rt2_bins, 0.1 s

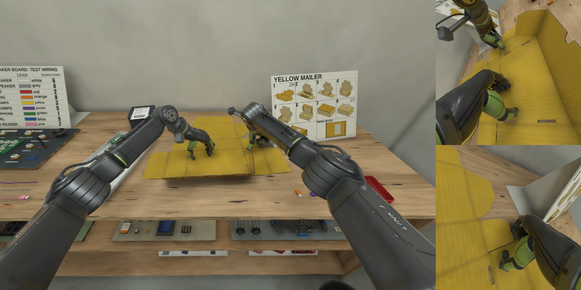R 687 -162 0, -8 6 -100, 74 -67 -10, 30, tips 16 16 107, 16 78 107, 6 44 75, -10 40 66, -21 39 59. L 616 67 17, 1 0 -100, -39 92 0, 52, tips 15 -13 125, 21 -80 125, 4 -80 125, -12 -81 122, -27 -83 109. Base. Head 0 39. Camera 104 -1 482, 78 0 -63, 0 -100 0

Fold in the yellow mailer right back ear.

0 128 126 129 128 128 128 180 128 128 128 128 128 128 128 128 128 128 128 128 128 128 128 128 128 128 128 128 128 118 128 128 128 128 128 128 128 128 128 128 128 128 128 128 128 128 128 128 128 128
